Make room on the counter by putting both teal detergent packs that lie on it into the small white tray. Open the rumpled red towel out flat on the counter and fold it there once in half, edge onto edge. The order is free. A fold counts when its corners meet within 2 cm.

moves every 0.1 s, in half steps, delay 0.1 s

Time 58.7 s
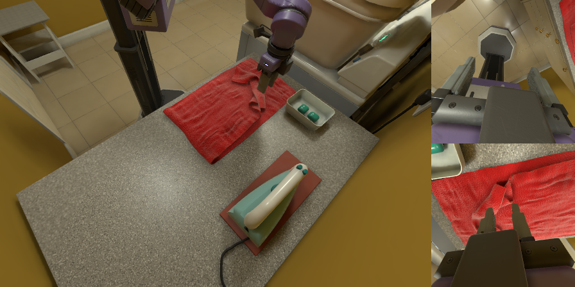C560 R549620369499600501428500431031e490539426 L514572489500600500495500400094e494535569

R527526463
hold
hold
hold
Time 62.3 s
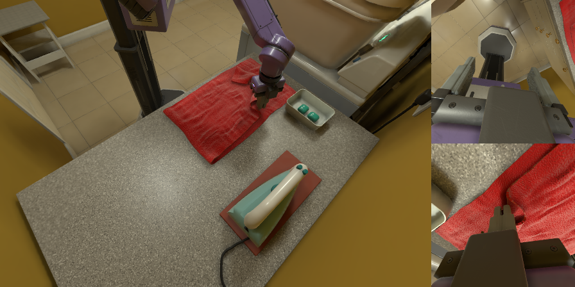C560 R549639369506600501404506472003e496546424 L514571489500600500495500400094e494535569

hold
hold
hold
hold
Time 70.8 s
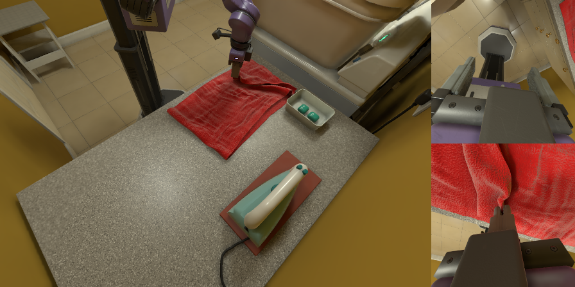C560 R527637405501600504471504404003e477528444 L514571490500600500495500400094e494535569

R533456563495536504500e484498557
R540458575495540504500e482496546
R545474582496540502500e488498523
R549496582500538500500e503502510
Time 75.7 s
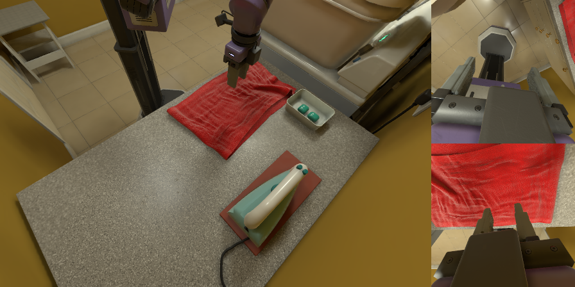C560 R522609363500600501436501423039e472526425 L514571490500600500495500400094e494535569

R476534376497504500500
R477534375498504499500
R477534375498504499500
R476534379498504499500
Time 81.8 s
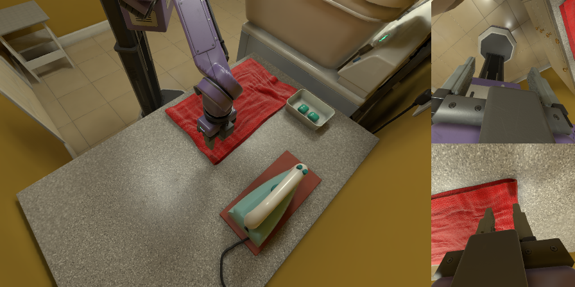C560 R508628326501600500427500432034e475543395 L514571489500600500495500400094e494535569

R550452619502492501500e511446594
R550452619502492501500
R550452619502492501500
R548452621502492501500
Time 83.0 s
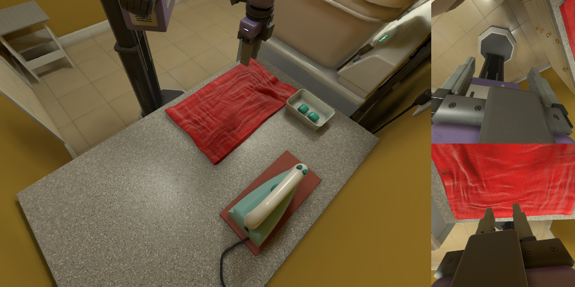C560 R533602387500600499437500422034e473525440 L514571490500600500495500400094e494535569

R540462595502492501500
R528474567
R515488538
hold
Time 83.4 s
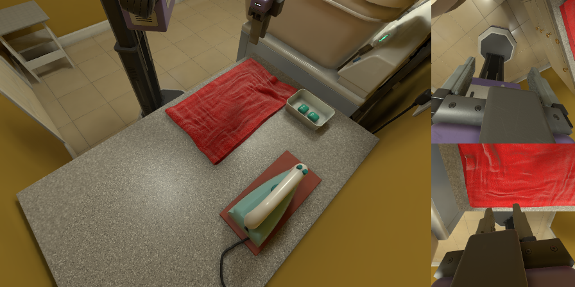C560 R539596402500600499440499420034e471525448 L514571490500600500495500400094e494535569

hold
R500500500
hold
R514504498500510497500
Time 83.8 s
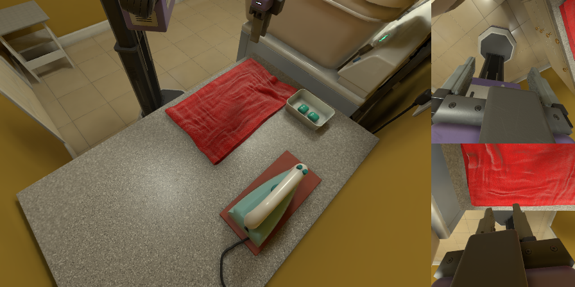C560 R540596402500600500440500420034e471525448 L514571489500600500495500400094e494535569

R540516492501526496500
R571530484501546491500
R595542477504562491500
R609548472504570488500
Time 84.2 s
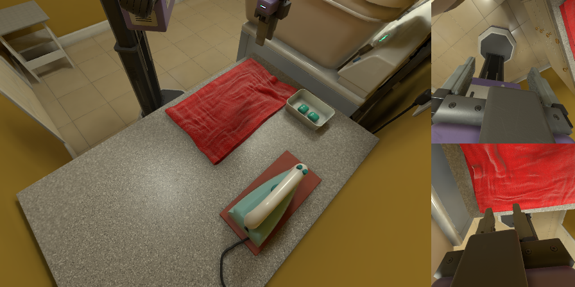C560 R547599401503600500427502431034e475527447 L514571490500600500495500400094e494535569

R613550473504574488500
R613550473502576487500
R613548473503576485500
R613548473503576485500
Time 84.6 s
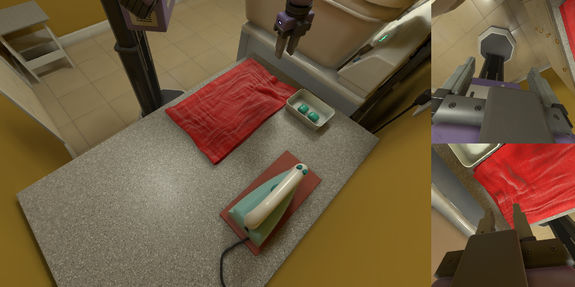C560 R566607396509600500405509469034e489536441 L514571490500600500495500400094e494535569

R613548473503574485500
R606544473502570487500
R592538478501560488500
R566528483501544491500
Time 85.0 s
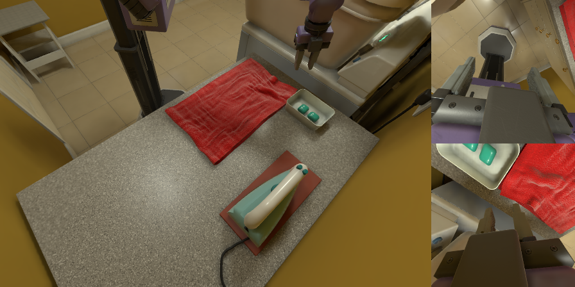C560 R585615392515599496402516511034e501551434 L514572489500600500495500400094e494535569

R536516491500526493500
hold
hold
hold
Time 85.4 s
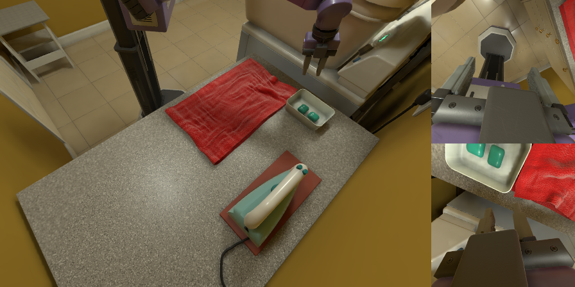C560 R591618390518598494405519527034e505560429 L514571489500600500495500400094e494535569

hold
hold
hold
R503500500
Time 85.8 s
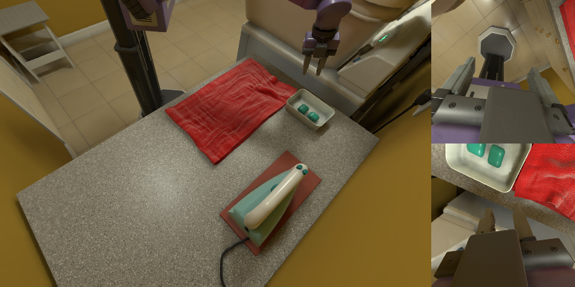C560 R591618390518598494405519526034e505560429 L514572490500600500495500400094e494535569

hold
hold
hold
hold
R494512505496476505494
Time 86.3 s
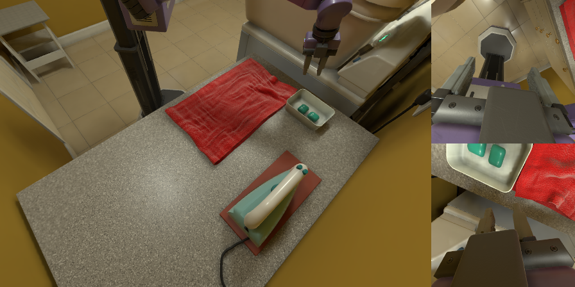C560 R592618390518598494405519526034e505560429 L514571490500600500495500400094e494535569

R487524511493452510500e505506511
R483536513491434513500
R482538514489430515500
R483538513489430515500
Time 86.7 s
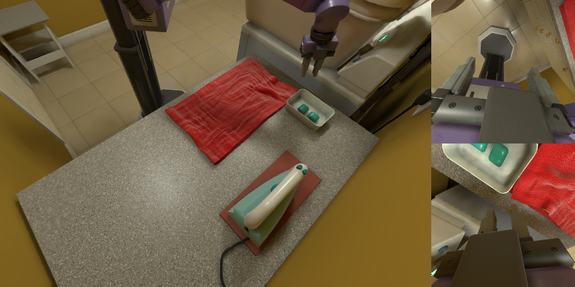C560 R590621391515599495401516505028e506561430 L514571489500600500495500400094e494535569

R482536514488428513500
R482538514489428512500
R482538514491430513500
R483538513489430515500
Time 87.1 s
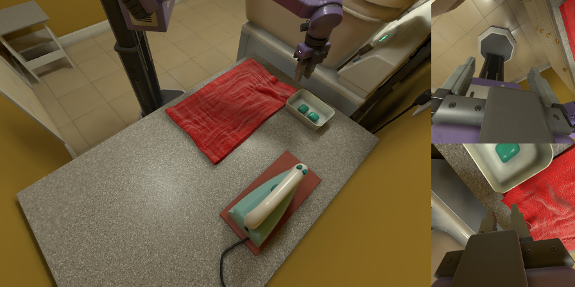C560 R587628393510599493408507462028e506561433 L514571489500600500495500400094e494535569

R483540510489432515500
R487548508492444511500
R490554507495462506500
R494556505498480503500
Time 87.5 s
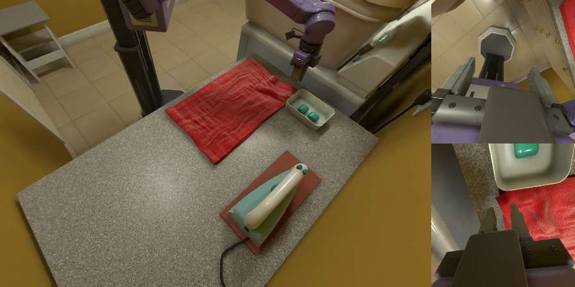C560 R584635395505599490429497429028e507562434 L514571490500600500495500400094e494535569

R498550503
R500532500
R501516498
hold
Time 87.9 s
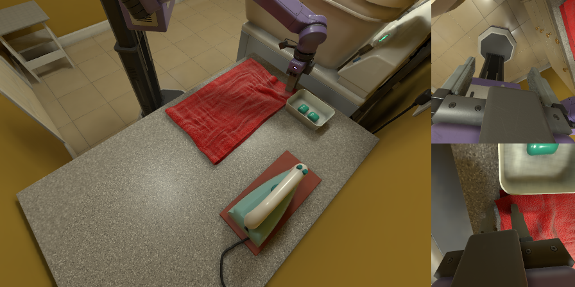C560 R584644396505599490436495423028e508565435 L514571490500600500495500400094e494535569

R498502499
hold
hold
R500502500500500500492
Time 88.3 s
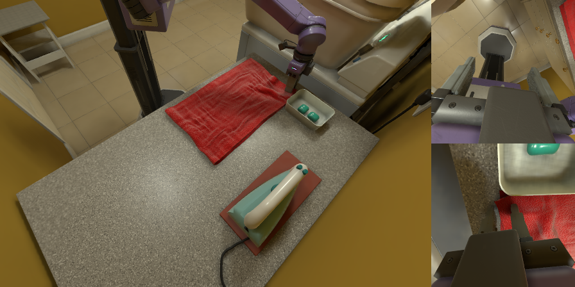C560 R584644396505599490436495423028e508565435 L514571490500600500495500400094e494535569

hold
R500502500500500500492
hold
R500502500500500500495
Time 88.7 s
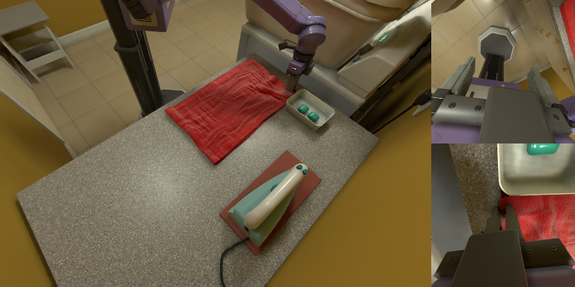C560 R584644396505599490436495423013e508565435 L514571490500600500495500400094e494535569

hold
R500504500500500500497
hold
R502504501500500500497
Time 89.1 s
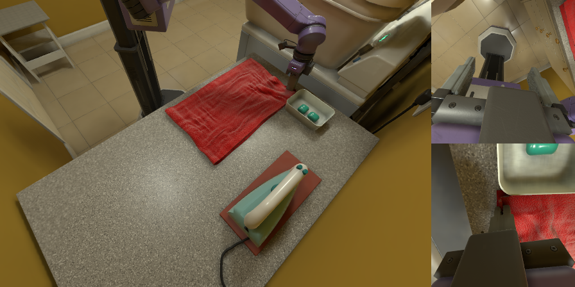C560 R583644396505599489436495423003e508565435 L514571490500600500495500400094e494535569

hold
R501502498
R504492495
R505484489
R507488480
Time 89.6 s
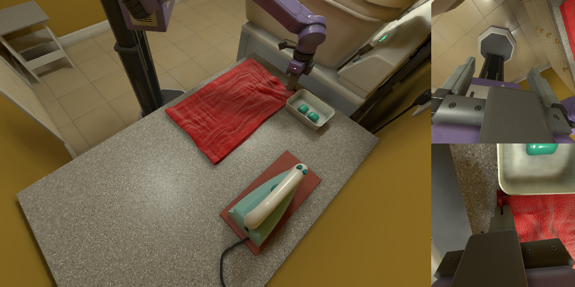C560 R583644396505599489436495423002e508565435 L514571490500600500495500400094e494535569

R505498476
R503504482
hold
R501500498
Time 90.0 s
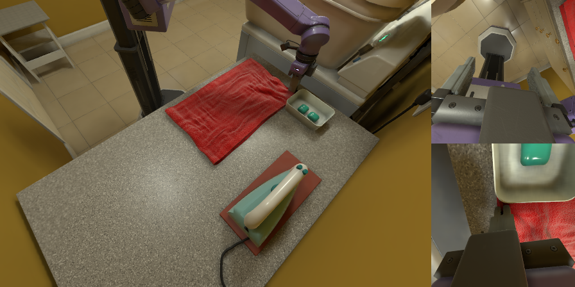C560 R584643392505599490436495423002e508566432 L514571490500600500495500400094e494535569

R500500500
hold
R500500500500500500520
hold
hold
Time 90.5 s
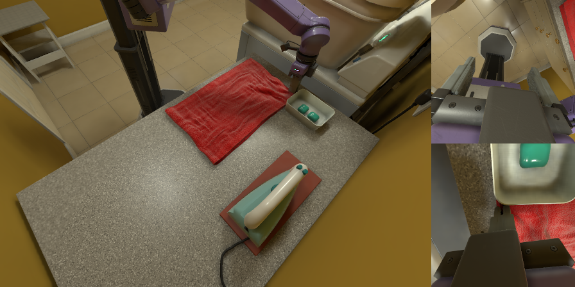C560 R585643392505599489436495423011e508566432 L514571490500600500495500400094e494535569

hold
R500496500
R500472500e498492506
R500442500500502500500
R497410500503508500500
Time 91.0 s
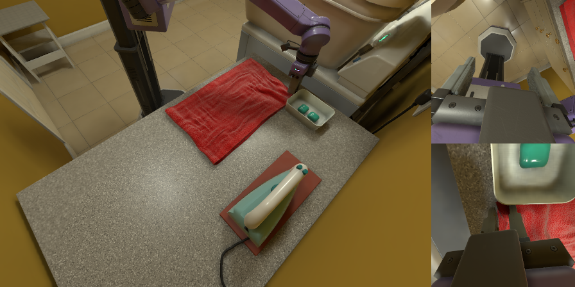C560 R585642392505599490436495423022e508566432 L514571490500600500495500400094e494535569

R493396500506520499500
R490400497508540499500
R488414496511556498500
R488426496514566498500
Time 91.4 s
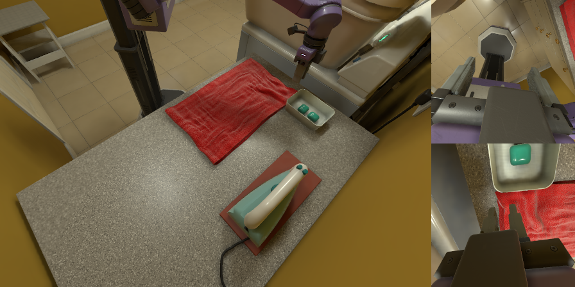C560 R584626392505600491429497430022e506560431 L514571490500600500495500400094e494535569

R488436496514564498500
R491456499511546498500
hold
hold
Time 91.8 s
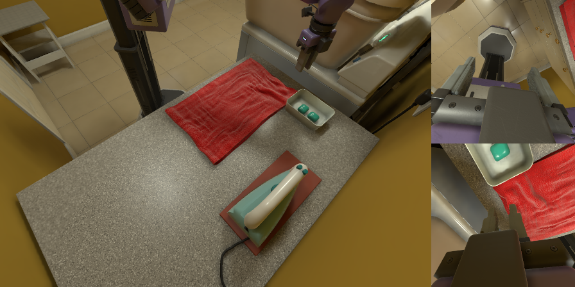C560 R582614391504600498408503460022e503556428 L514572489500600500495500400094e494535569

R500500500
hold
hold
hold
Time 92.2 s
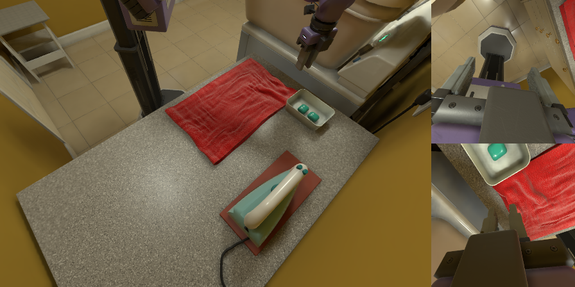C560 R582613391504600499407503463022e503556427 L514571490500600500495500400094e494535569

R499498502
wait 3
R475482497502494501540
R449464493500490503540
R421442487500484503540e455422532
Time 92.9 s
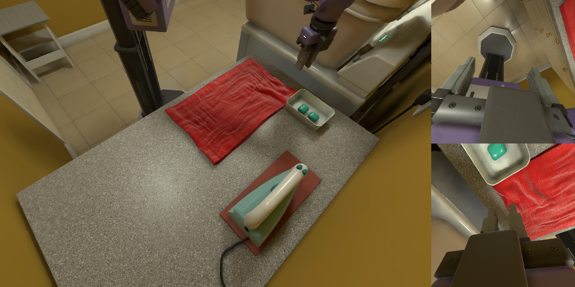C560 R581613391504600499407503462024e503555428 L514572490500600500495500400094e494535569

R406432487501482506539e447420533
R409434486501482506500
R425446488501484506500
R454468492
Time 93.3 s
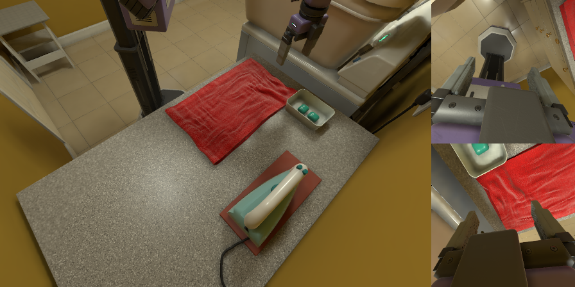C560 R567602389502600499412502453094e494542433 L514571490500600500495500400094e494535569

R478486496
hold
hold
hold
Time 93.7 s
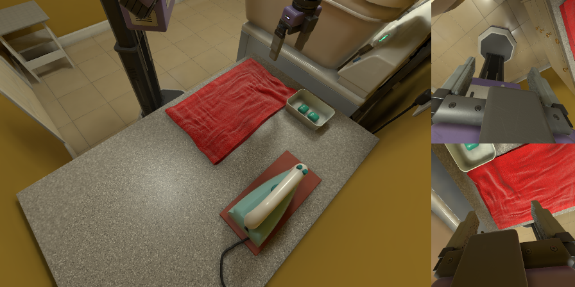C560 R561598388501600500414500450094e490537434 L514572489500600500495500400094e494535569

hold
hold
hold
hold
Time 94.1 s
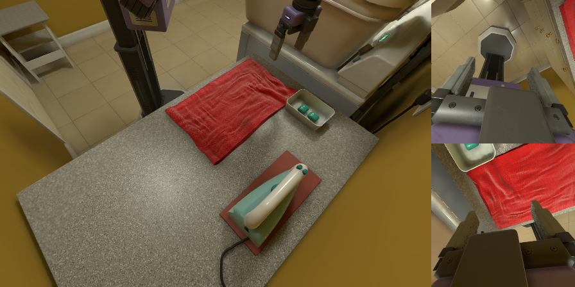C560 R561598388500600500414500450094e491538434 L514571490500600500495500400094e494535569

hold
hold
hold
hold
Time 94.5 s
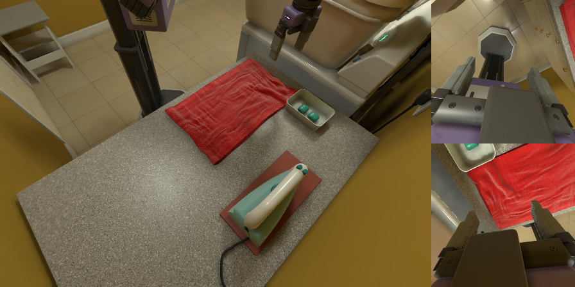C560 R561598388500600500414500450094e491538434 L514571490500600500495500400094e494535569

done
